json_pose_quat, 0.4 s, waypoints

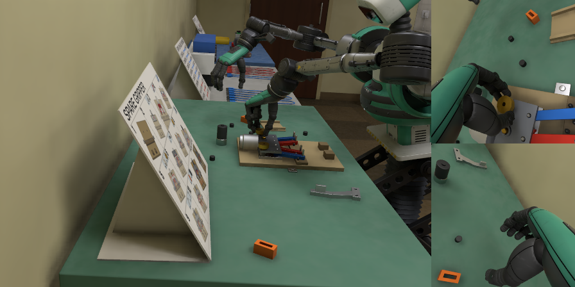R 555 -151 128, 0 -1 -100, 86 51 -1, 67, tips 15 6 125, 21 88 126, 4 88 126, -12 88 122, -28 90 109. L 466 86 55, 0 1 -100, -67 74 1, 22, tips 15 -29 124, 24 -66 125, 6 -67 125, -10 -42 56, -22 -42 51. Base. Camera 617 1288 446, -1 -94 -35, -100 0 5
{"right": {"position": [0.555, -0.151, 0.128], "rotation": [0.002, 0.497, 0.868, -0.007], "gripper": 0.067, "thumb": [0.015, 0.006, 0.125], "index": [0.021, 0.088, 0.126], "middle": [0.004, 0.088, 0.126], "ring": [-0.012, 0.088, 0.122], "little": [-0.028, 0.090, 0.109]}, "left": {"position": [0.466, 0.086, 0.055], "rotation": [0.001, 0.360, -0.933, -0.004], "gripper": 0.022, "thumb": [0.015, -0.029, 0.124], "index": [0.024, -0.066, 0.125], "middle": [0.006, -0.067, 0.125], "ring": [-0.010, -0.042, 0.056], "little": [-0.022, -0.042, 0.051]}, "base": [0.000, 0.000, 0.000]}

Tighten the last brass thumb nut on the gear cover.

{"right": {"gripper": 0.066, "thumb": [0.015, 0.006, 0.124], "index": [0.021, 0.087, 0.126], "middle": [0.004, 0.087, 0.126]}, "left": {"position": [0.467, 0.087, 0.055], "rotation": [0.000, 0.019, -1.000, 0.001], "gripper": 0.007, "thumb": [0.016, -0.048, 0.118], "index": [0.023, -0.056, 0.123], "middle": [0.006, -0.057, 0.122], "ring": [-0.011, -0.044, 0.055], "little": [-0.021, -0.042, 0.051]}}
